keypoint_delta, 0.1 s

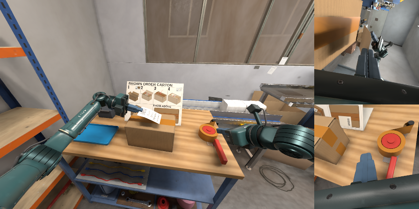R 271 321 333, -27 58 77, 95 0 33, 0. L -85 288 439, 96 22 -17, 22 -98 -3, 0. Base. Head 8 30. Camera 508, 0 50 87, 100 0 0

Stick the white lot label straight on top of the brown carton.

R449487519490507488489507491 L500527501499504500501496500 B500500500 E499500
